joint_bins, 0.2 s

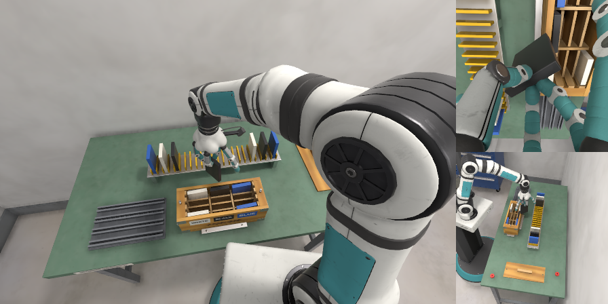R joints -39 11 111 0 57 -103, 425 301 254, 0 0 -100, -79 61 0, 11, tips 0 -13 147, 91 -30 144, 8 11 147, -8 11 146, -90 -29 145. Torso joints 667. Base. Camera 16 197 826, 61 7 -79, 12 -99 0

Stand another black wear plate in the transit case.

124 112 147 128 124 90 0 128 128 128 128 128 128 128 128 128 128 128 128 128 128 129 128 128 128 128
